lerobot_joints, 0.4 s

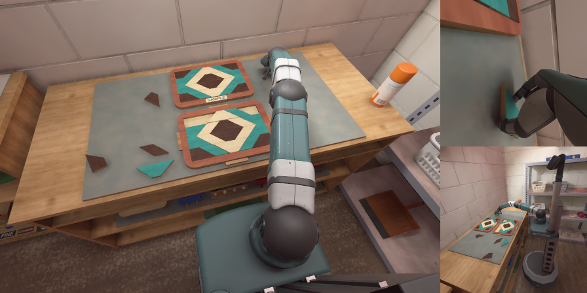R joints 20 75 37 21 -47, 833 -300 27, 14 -52 -84, 96 27 -1, 20, tips 15 23 124, 15 72 125, 7 44 67. Torso joints 620. Base. Head -13 57. Camera 8 158 712, 53 -12 -84, -22 -98 0
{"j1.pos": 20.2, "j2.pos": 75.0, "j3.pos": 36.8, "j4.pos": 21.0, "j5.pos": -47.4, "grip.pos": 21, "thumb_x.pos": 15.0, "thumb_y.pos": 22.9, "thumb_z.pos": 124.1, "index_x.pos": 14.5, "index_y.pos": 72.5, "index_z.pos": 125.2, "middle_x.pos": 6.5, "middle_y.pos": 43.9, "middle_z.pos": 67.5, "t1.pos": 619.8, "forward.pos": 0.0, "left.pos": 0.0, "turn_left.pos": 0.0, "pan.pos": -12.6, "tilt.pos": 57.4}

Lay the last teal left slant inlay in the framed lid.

{"j1.pos": 20.9, "j2.pos": 76.7, "j3.pos": 30.6, "j4.pos": 31.8, "j5.pos": -32.9, "grip.pos": 6, "thumb_x.pos": 16.1, "thumb_y.pos": 31.3, "thumb_z.pos": 123.1, "index_x.pos": 16.5, "index_y.pos": 62.7, "index_z.pos": 124.3, "middle_x.pos": 6.5, "middle_y.pos": 43.9, "middle_z.pos": 63.5, "t1.pos": 619.7, "forward.pos": 0.1, "left.pos": 0.0, "turn_left.pos": 0.0, "pan.pos": -12.6, "tilt.pos": 57.3}
